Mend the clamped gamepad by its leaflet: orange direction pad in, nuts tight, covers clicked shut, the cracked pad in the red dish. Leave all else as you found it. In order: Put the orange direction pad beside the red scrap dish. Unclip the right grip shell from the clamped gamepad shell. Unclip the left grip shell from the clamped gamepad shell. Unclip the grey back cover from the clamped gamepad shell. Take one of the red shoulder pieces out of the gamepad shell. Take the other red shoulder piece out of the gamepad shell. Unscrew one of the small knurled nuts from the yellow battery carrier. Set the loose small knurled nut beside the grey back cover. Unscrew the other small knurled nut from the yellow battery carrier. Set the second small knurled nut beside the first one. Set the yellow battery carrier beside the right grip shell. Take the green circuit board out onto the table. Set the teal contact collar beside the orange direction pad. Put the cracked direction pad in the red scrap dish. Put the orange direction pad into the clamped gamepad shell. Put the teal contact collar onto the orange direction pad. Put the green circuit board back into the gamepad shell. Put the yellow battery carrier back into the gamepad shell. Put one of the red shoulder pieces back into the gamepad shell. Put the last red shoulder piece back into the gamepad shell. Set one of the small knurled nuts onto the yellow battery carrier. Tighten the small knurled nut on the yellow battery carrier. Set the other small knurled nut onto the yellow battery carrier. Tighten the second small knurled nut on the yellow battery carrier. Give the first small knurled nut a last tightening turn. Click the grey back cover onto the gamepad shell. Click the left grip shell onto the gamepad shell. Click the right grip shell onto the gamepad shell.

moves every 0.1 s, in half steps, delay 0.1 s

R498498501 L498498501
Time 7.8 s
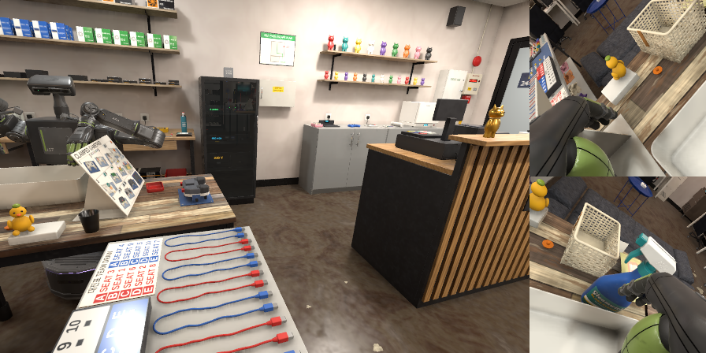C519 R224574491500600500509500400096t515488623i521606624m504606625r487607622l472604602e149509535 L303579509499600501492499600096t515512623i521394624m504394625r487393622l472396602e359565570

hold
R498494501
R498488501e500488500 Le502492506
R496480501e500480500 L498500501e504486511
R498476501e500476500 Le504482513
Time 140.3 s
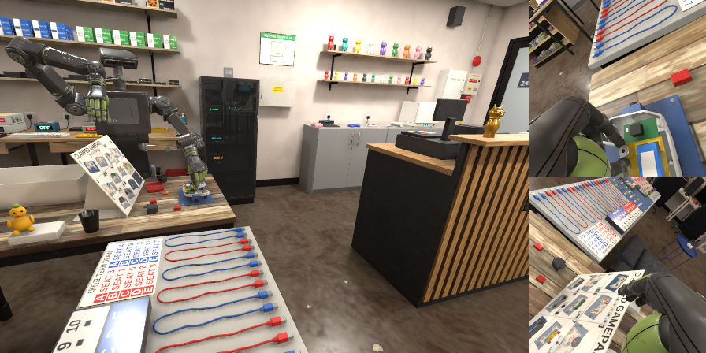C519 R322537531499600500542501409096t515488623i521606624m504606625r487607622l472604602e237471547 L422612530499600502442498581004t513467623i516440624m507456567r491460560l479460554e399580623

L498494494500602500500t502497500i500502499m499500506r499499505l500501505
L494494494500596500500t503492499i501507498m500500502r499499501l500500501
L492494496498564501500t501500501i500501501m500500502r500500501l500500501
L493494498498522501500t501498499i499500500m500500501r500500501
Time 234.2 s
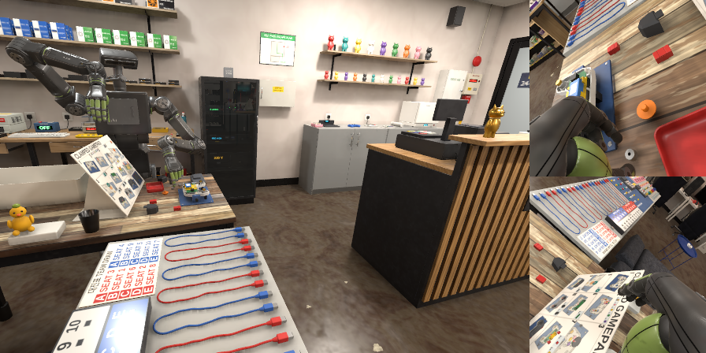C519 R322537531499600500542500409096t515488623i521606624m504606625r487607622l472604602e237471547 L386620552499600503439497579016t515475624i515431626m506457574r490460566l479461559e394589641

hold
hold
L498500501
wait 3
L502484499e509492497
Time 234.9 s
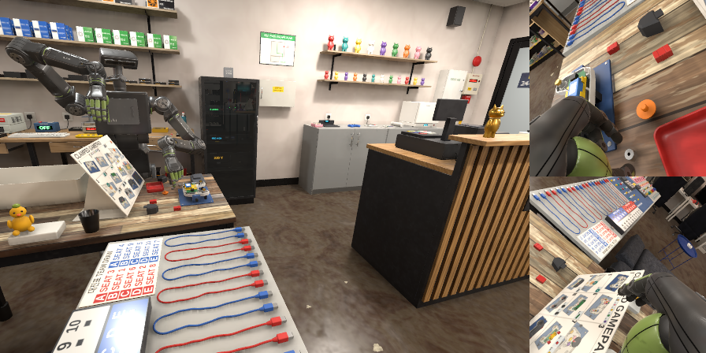C519 R322537531499600500542500409096t515488623i521606624m504606625r487607622l472604602e237471547 L386620552499600503439497579016t515475624i515431626m506457574r490460566l479461559e394589641

L507470496499502498500t500506500i500494499
L520466485500506500500t500516500i500484499
L532468475498510501500i500485500
L547470463498516501500
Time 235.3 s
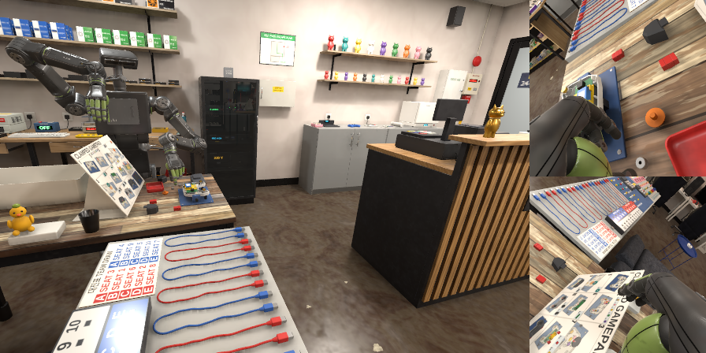C519 R322537531499600500542500409096t515488623i521606624m504606625r487607622l472604602e237471547 L389615549499600503441498581030t515484624i515422625m506457574r490460566l479461559e396587639

L556474454500520500500
L564472447500520500500
L564472447500520500500
L558476453497518499500
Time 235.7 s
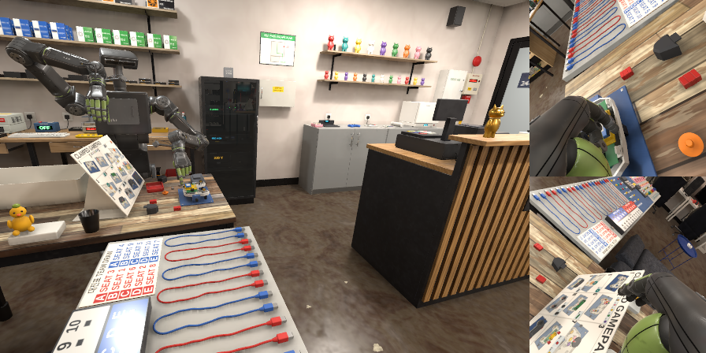C519 R322537531499600500542500409096t515488623i521606624m504606625r487607622l472604602e237471547 L402610539499600503454497589040t515491624i515416625m506457574r490460566l479461559e401581633

L548482461497516499500
L533492474499512498500
L521500482500506500500
L508502493498502501500
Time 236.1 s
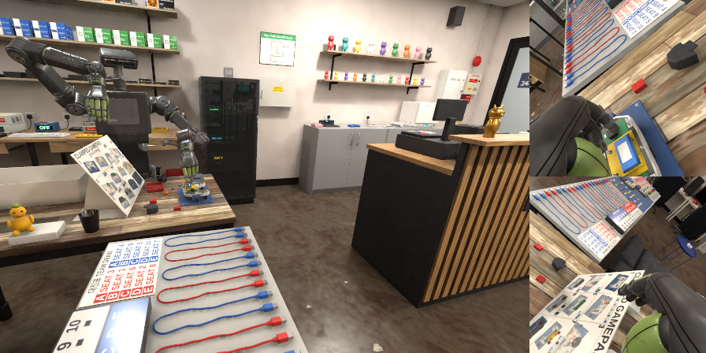C519 R322537531499600500542500409096t515488623i521606624m504606625r487607622l472604602e237471547 L411607531499600502463498593040t515491624i515416625m506457574r490460566l479461559e404576627

hold
hold
L498498501
hold
L498504501
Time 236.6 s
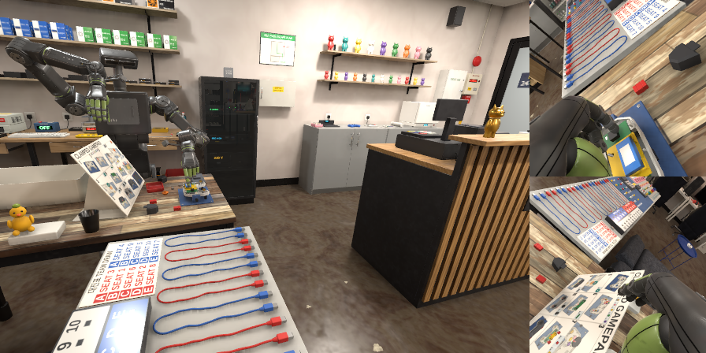C519 R322537531499600500542500409096t515488623i521606624m504606625r487607622l472604602e237471547 L412608530499600501464498593040t515491624i515416625m506457574r490460566l479461559e404576626

L498510501501500497500
L498512501
L498512501
L496512501
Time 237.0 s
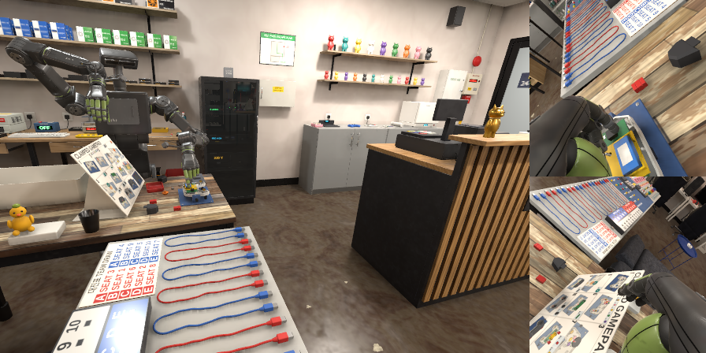C519 R322537531499600500542500409096t515488623i521606624m504606625r487607622l472604602e237471547 L412610530500600502464498593040t515491624i515416625m506457574r490460566l479461559e403576626

L496512501
L498508501
hold
L498500501
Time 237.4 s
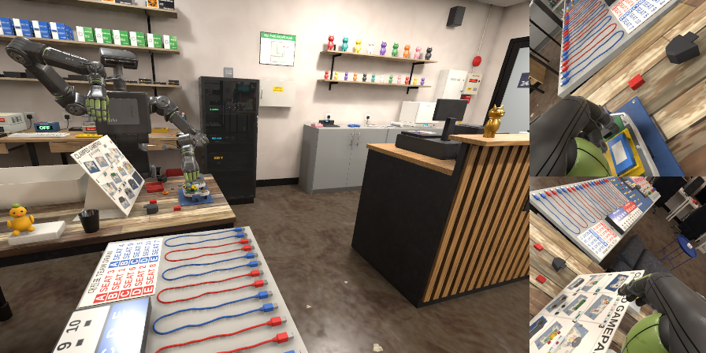C519 R322537531499600500542500409096t515488623i521606624m504606625r487607622l472604602e237471547 L412613530500600502464498593040t515491624i515416625m506457574r490460566l479461559e402577627

Lt500493500i500506500
Li500510500
Li500505500
Lt500500501i500501500
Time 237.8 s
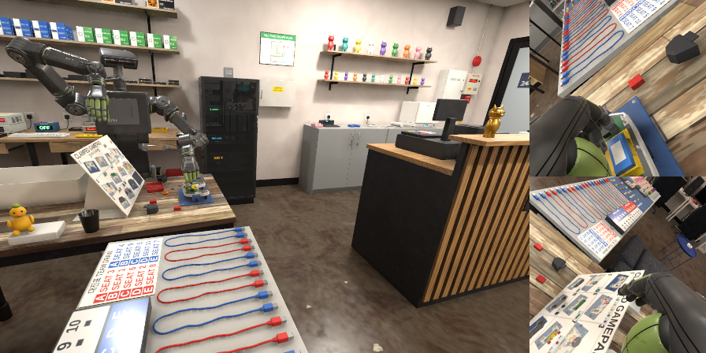C519 R322537531499600500542500409096t515488623i521606624m504606625r487607622l472604602e237471547 L412613530500600502464498593034t515487624i515419626m506457574r490460566l479461559e402577627

Lt501492499i501508499m500500499r500500499l500500499
Lt501490499i501510499m500500497r500500497l500499498
Lt501492499i501508499l501500497
Lt500491499i501509499m500500497r500500497l501500497
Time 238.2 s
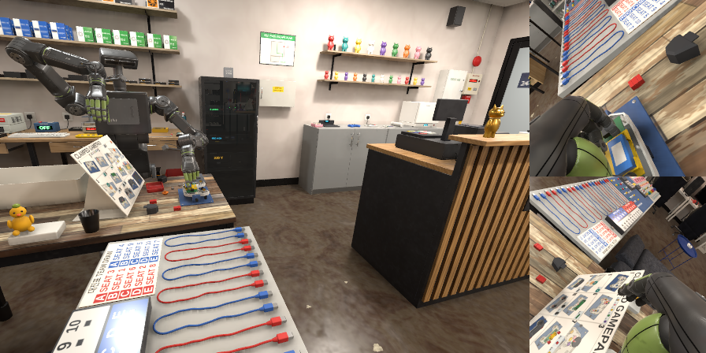C519 R322537531499600500542500409096t515488623i521606624m504606625r487607622l472604602e237471547 L412613530500600502464498593029t515484624i515423625m506457573r490460565l478461558e402577627

Lt500489499i501510499m500500497r500499498l500499498
L498496501t500488499i501511499m500500497r500499498l500499498
L498492501t501486498i501512498m500500497r500499498
L498486501t501485498i501514498r499499498
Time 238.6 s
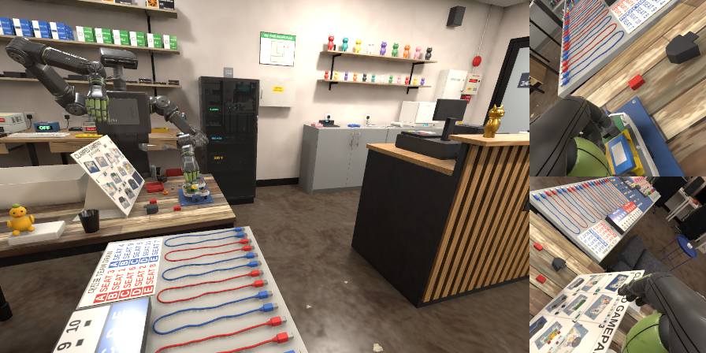C519 R322537531499600500542500409096t515488623i521606624m504606625r487607622l472604602e237471547 L412613530500600502464498593029t515483624i515424625m506457569r490459562l479460555e402577627

L498482501t501484497i501516497m500499498r499499498l500500499
L499482503t501483497i502517497m500499498l500499498
L499484503t501482497i502518497r500499498
L498484501t502481496i503519496m500500498
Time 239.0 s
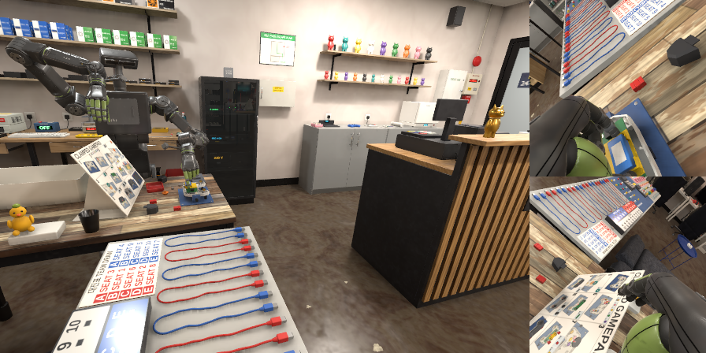C519 R322537531499600500542501409096t515488623i521606624m504606625r487607622l472604602e237471547 L412610530500600502464498593028t515483624i514424625m506456567r490458559l478459554e403577627

L498486501t502480496i503520496r500500498
L498490501t502478495i503521495m500500498l500500499
hold
Li502522495r500499499l500499499
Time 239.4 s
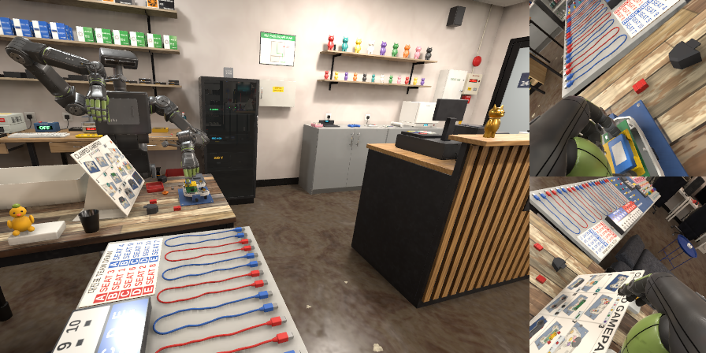C519 R322537531499600500542500409096t515488623i521606624m504606625r487607622l472604602e237471547 L412608530500600502464498593028t515482624i516424625m506456565r490458557l478459552e403576626

hold
L496496501
L492484507
L487472517
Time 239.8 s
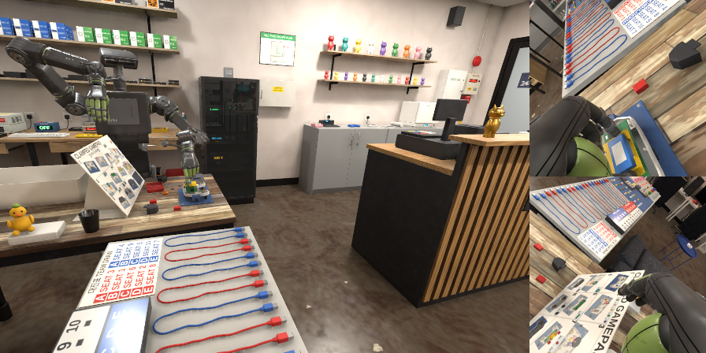C519 R322537531499600500542500409096t515488623i521606624m504606625r487607622l472604602e237471547 L412608530500600502464498593028t515482624i515424625m506456564r490457557l478458552e403576626

L475474534t501479496i502521496m500499499r500500499l500500499
L460486551
L447502567t501480496i502520496
L438514578t501481496i502519496
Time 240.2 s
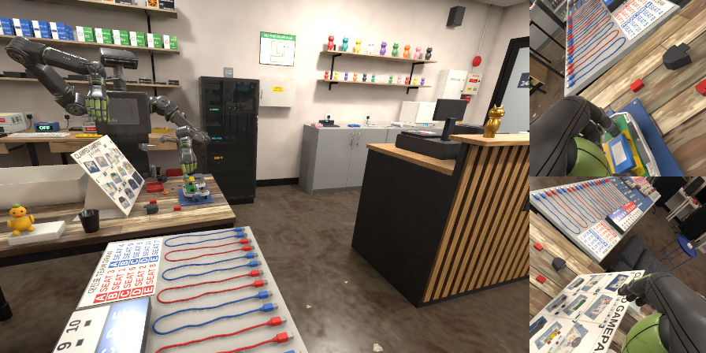C519 R322537531499600500542501409096t515488623i521606624m504606625r487607622l472604602e237471547 L407604537500600502464498593028t515482624i515424626m506455563r490457556l478458551e405576632

L432520586500498500500t501484497i502517497e504506575
L430520587t501485497i502515497
L431522584500500500500
L435526581t501486498
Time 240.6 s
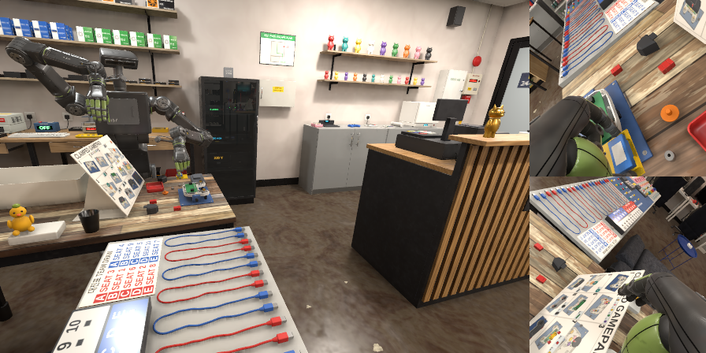C519 R322537531499600500542500409096t515488623i521606624m504606625r487607622l472604602e237471547 L393608555501600501463499593029t515483624i515424626m506455563r490457556l478458551e405578647

L443530570500500500500t501482497i501517497
L453534556t502478496i502521496
L465542541t502477495i502521495
L478548529t502478495
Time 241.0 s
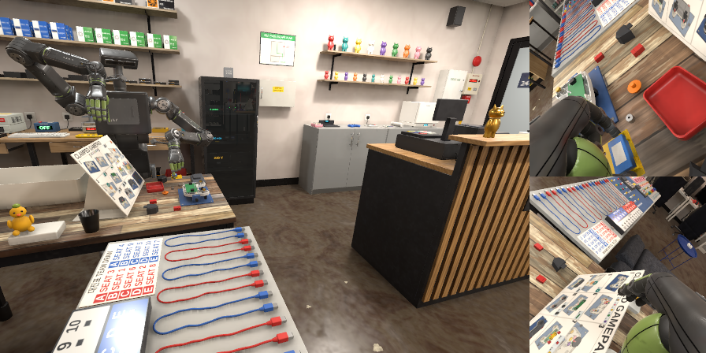C519 R322537531499600500542500409096t515488623i521606624m504606625r487607622l472604602e237471547 L381615570502600501463500593029t515483624i515424625m506455563r490457556l478458551e403579660

L488542515t501481496i502519496
L493532504t501482497i502518497
L498518501t501483497i503517497
L498508501t501487498i502513498
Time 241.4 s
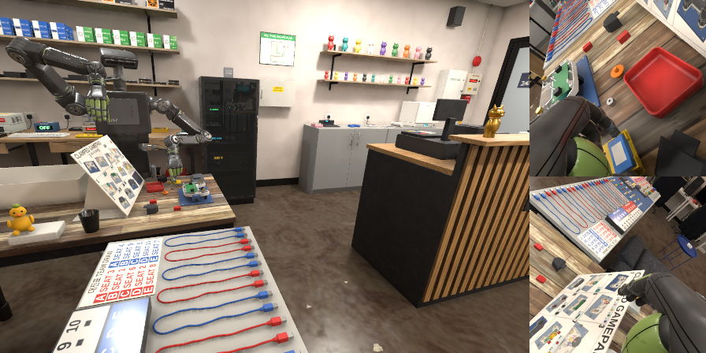C519 R322537531499600500542500409096t515488623i521606624m504606625r487607622l472604602e237471547 L378624573502600501463499593028t515483624i514424625m506455563r490457556l478458551e400581665

Lt500496500i500504500
Lt500501500i499499500
Lt500503500i499497500
Lt500505500i500495500
Lt500508500i500491500m500501505r500502504l501502503
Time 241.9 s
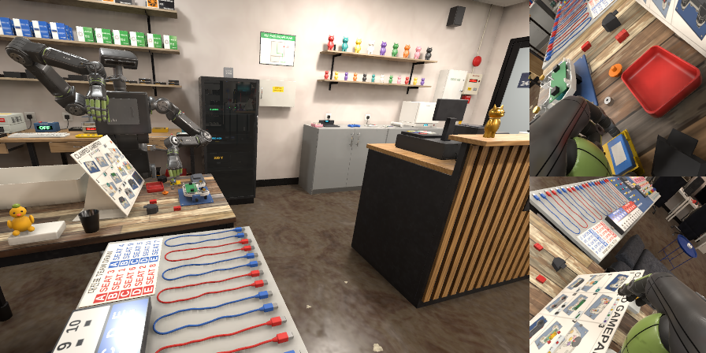C519 R322537531499600500542500409096t515488623i521606624m504606625r487607622l472604602e237471547 L378624573502600501463500593032t515485624i514422625m506455563r490457556l478458551e400581665

Lt500509500i501491500m500502507r500501504l501503505
Li501493500m500502507r500502507l501503505
L498500501t500506500i501499500m500500506l501501505
L498494501i500502500m500500505r500500504
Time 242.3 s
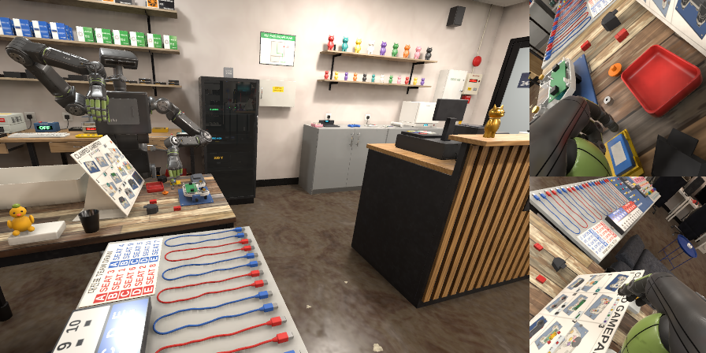C519 R322537531499600500542500409096t515488623i521606624m504606625r487607622l472604602e237471547 L378625573501600501463499593042t515491624i515413626m506457570r490459561l478461556e400581665

L498484501t500493500i500505500m500500503r500500503l500500503
L500474500t501482499i501513500m500500499r500500499l500499500
L498474501t501475497i501519498m500500497r500500497l501500497
L499482503t500504500i500497500m500500501r500500502l500500501
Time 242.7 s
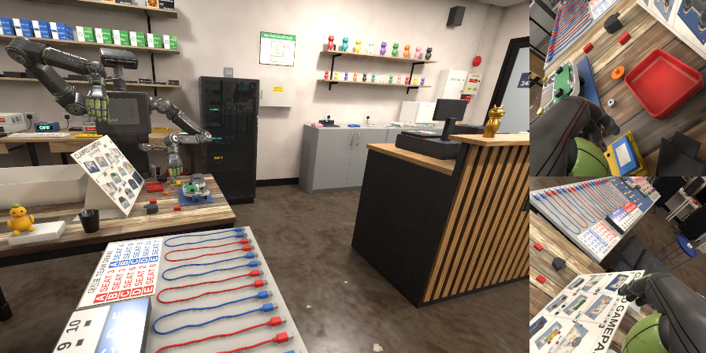C519 R322537531499600500542500409096t515488623i521606624m504606625r487607622l472604602e237471547 L378621573501600501463499593029t515483624i515422626m506457573r490459564l478461558e400580665

Lr500500502l500500502
Ll500500502
Lr500500501l500500501
L497496499
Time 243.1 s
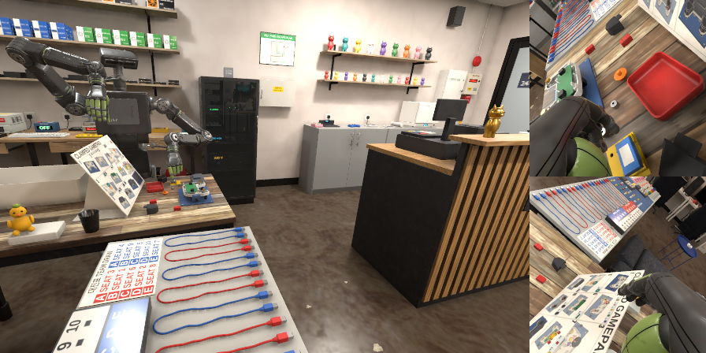C519 R322537531499600500542500409096t515488623i521606624m504606625r487607622l472604602e237471547 L378620574501600501463499593039t515490624i515416626m506457574r490459565l478461559e401580665

L501482496
L508468491t500505500i500495500
L523464473t500517500i500483500
L540468455t500521499i500479498
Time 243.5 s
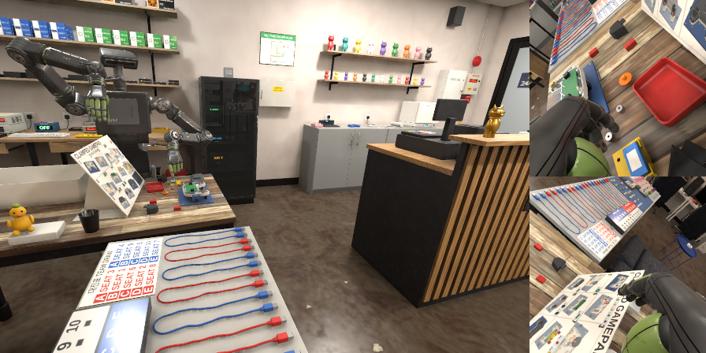C519 R322537531499600500542500409096t515488623i521606624m504606625r487607622l472604602e237471547 L379616572501600501463499593044t515493625i515413626m506457574r490460566l478461560e402579663

L557474436
L567476423
L571476417
L572476419500502500500
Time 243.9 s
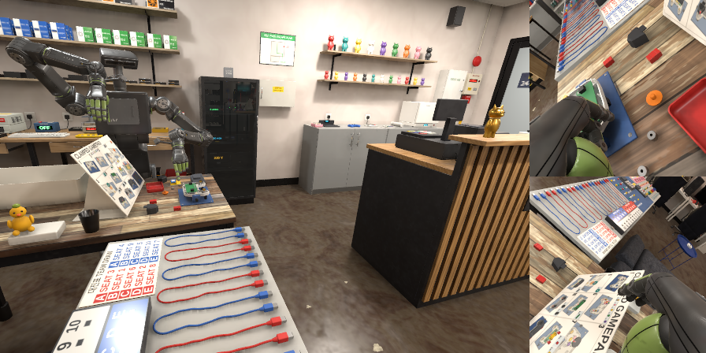C519 R322537531499600500542500409096t515488623i521606624m504606625r487607622l472604602e237471547 L393610557501600502463499593071t515512623i515394624m506457574r490460566l478461560e404578652

L572476419
L570476419498500501500
L562480428498500501500
L552488440
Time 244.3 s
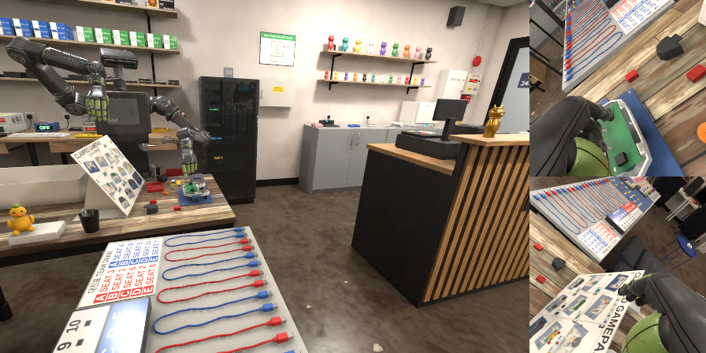C519 R322537531499600500542500409096t515488623i521606624m504606625r487607622l472604602e237471547 L409606540499600502464498593072t515512623i515394624m506457574r490460566l478461560e406576637

L535502461
L518514479
L508512491
hold
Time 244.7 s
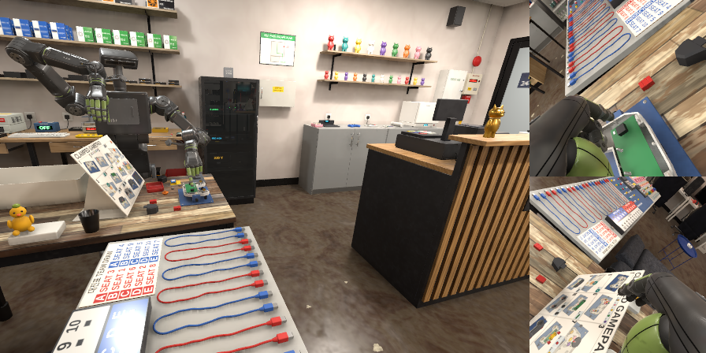C519 R322537531499600500542500409096t515488623i521606624m504606625r487607622l472604602e237471547 L416607532499600501464498593072t515512623i515394624m506457574r490460566l478461560e405575628

L496498501500500500500
hold
L498500501
L498506501
L498512501
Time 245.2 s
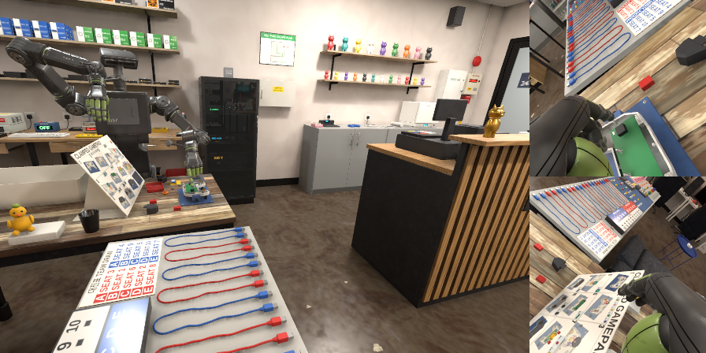C519 R322537531499600500542500409096t515488623i521606624m504606625r487607622l472604602e237471547 L416608532499600501464499593072t515512623i515394624m506457574r490460566l478461560e405575628

L498516501
L498516501
L498516501
L498514501
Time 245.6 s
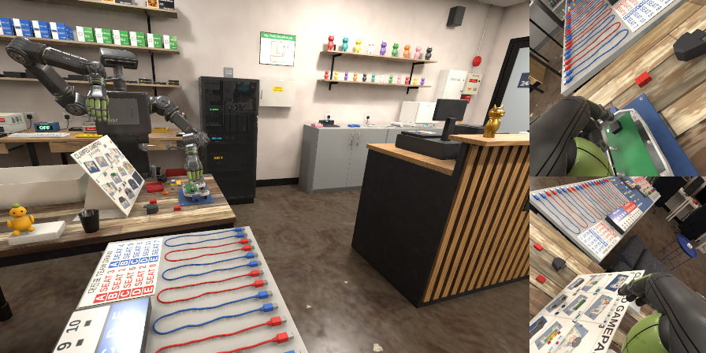C519 R322537531499600500542500409096t515488623i521606624m504606625r487607622l472604602e237471547 L416612532499600501464498593072t515512623i515394624m506457574r490460566l478461560e404576628

L498510501
L498504501t500493502i500505502
L497500503t500494502
L497500505
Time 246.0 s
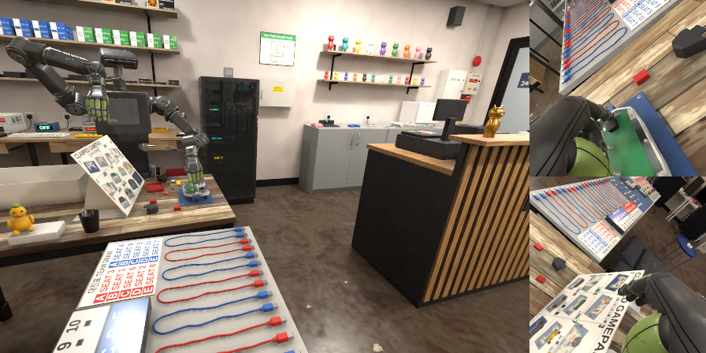C519 R322537531499600500542500409096t515488623i521606624m504606625r487607622l472604602e237471547 L416614531499600501464499593071t515512623i515395624m506457574r490460566l478461560e403577628

Lt500492502i500504501
Lt500487503i500510503m500500497r500500498l501500498
L497498503t500481503i500516504r500500497
L499494503m500500497l501499497
L498490501m500500497r500500497
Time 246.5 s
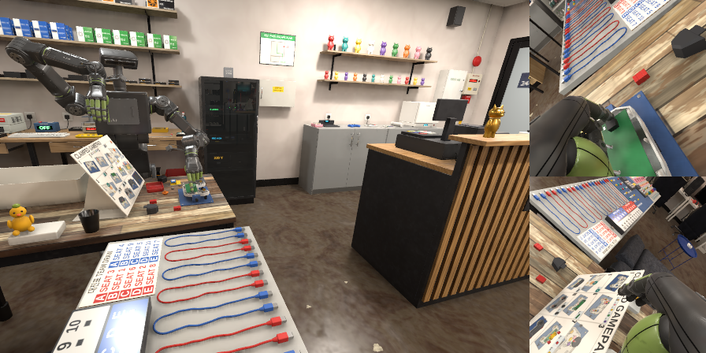C519 R322537531499600500542500409096t515488623i521606624m504606625r487607622l472604602e237471547 L416613532499600501464499593068t515509624i515395624m506457572r490460564l479461558e403577629

L498484501t501484503m500500497r500500497l501500497
L498482501m500500497l500500498
L499482503m500500497r500500497l500500498
L498482501m500500497l500500498
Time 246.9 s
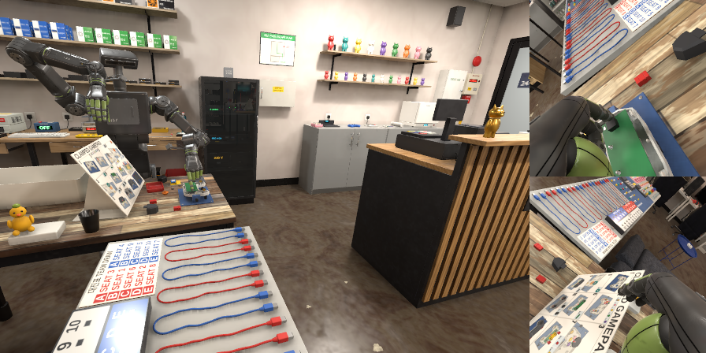C519 R322537531499600500542501409096t515488623i521606624m504606625r487607622l472604602e237471547 L416611532499600501464499593068t515508624i515395624m506457569r490460561l479460555e404576629

L498484501
Lt500484503m500500497r500499498l500499498
L498494501
hold
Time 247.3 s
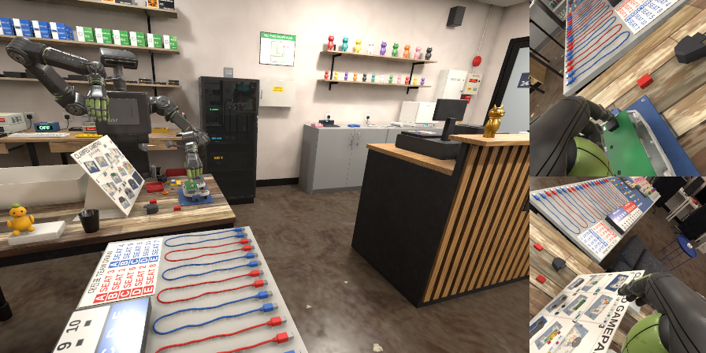C519 R322537531499600500542500409096t515488623i521606624m504606625r487607622l472604602e237471547 L416609532499600501464499593068t515509624i515395624m506456565r490460558l479460553e404576628

Li501516504m500499499r499499499l500499499
L496496501
L492486496
L487476492m500499499r500499499
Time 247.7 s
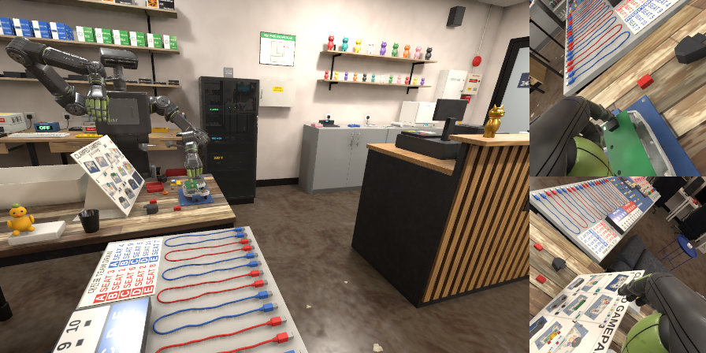C519 R322537531499600500542500409096t515488623i521606624m504606625r487607622l472604602e237471547 L416609532499600501464499593068t515509624i516395624m506456563r490458557l478459552e404575628

L477478482
L465490472
L455504460
L446516453499500498500e474508456
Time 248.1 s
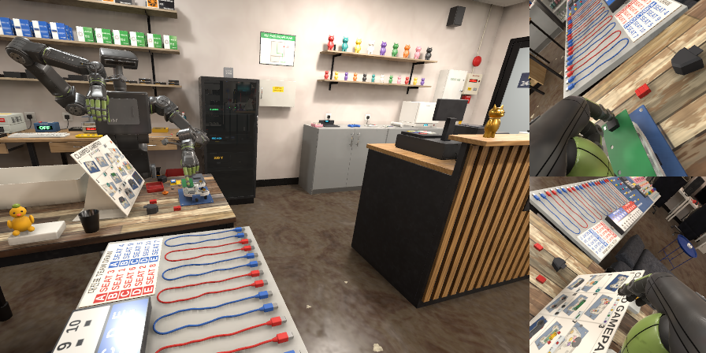C519 R322537531499600500542500409096t515488623i521606624m504606625r487607622l472604602e237471547 L411606528499600501464498593069t515509624i516395624m506455562r490458556l478459551e403575624

L446524453
L450530458497498499500
L459534465
L468538473
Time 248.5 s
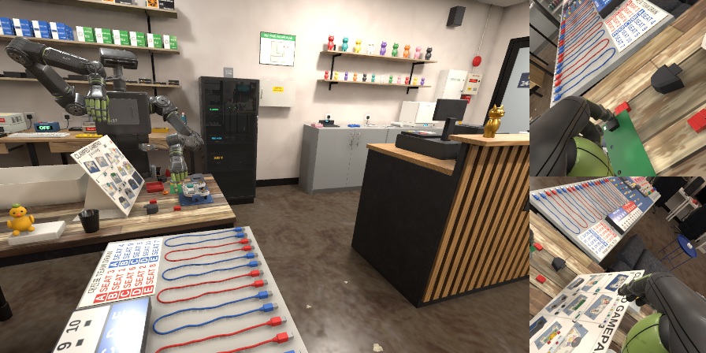C519 R322537531499600500542500409096t515488623i521606624m504606625r487607622l472604602e237471547 L401611518500600501463499593069t515509624i516395624m506455562r490458556l478459551e397578614

L477542482
L484544489
L492538494
L498528501
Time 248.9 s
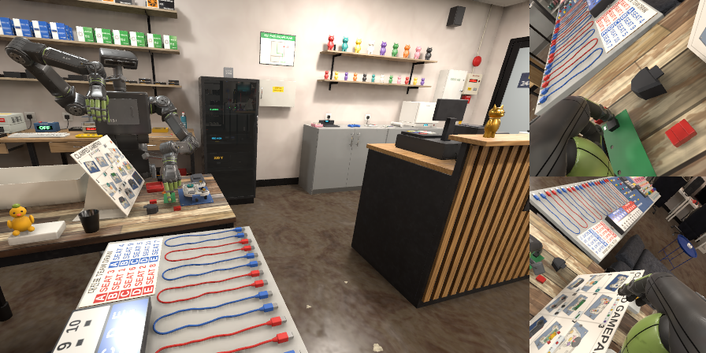C519 R322537531499600500542500409096t515488623i521606624m504606625r487607622l472604602e237471547 L395621513500600501463499593069t515509624i516395624m506455562r490458556l478459551e391581611

L499516503
Lt501488502i500513503
L498500501t501496501i500504501
Lt500501500i500499500
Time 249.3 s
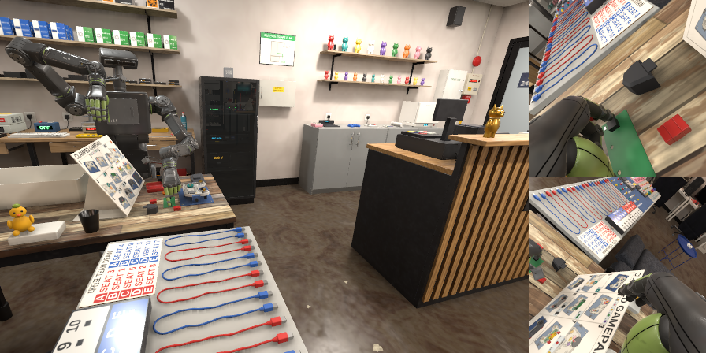C519 R322537531499600500542500409096t515488623i521606624m504606625r487607622l472604602e237471547 L395625513500600501463499593069t515509624i516395624m506455562r490458556l478459551e390582611

Lt500502500
hold
hold
hold
